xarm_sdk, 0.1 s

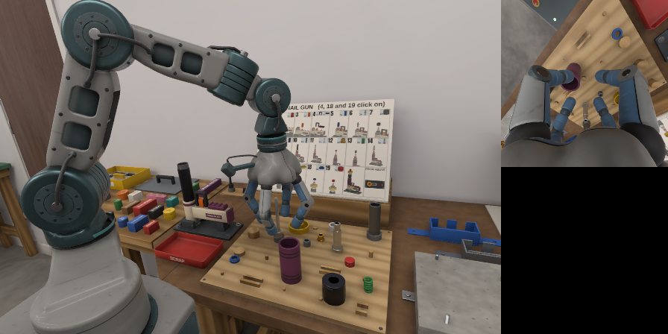R 382 -179 134, 0 0 -100, 100 -10 0, 58, tips 0 -39 157, 39 0 157, 0 38 157, -38 0 157. Base. Camera -156 -351 446, 88 37 -31, 35 -93 -11
arm.set_servo_cartesian([381.8, -178.7, 134.3, 179.7, 0.0, 84.5])
arm.set_gripper_position(306)
arm.move_thumb(0.0, -38.5, 157.3)
arm.move_index(38.6, 0.0, 157.3)
arm.move_middle(0.0, 38.3, 157.3)
arm.move_ring(-38.1, 0.0, 157.1)
base.move(0.0, 0.0, 0.0)

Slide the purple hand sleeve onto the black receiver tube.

arm.set_servo_cartesian([378.1, -183.0, 134.3, 180.2, 0.0, 94.0])
arm.move_thumb(0.0, -38.1, 157.1)
arm.move_index(38.7, 0.0, 157.2)
arm.move_middle(0.0, 38.9, 157.1)
arm.move_ring(-38.6, 0.0, 156.8)
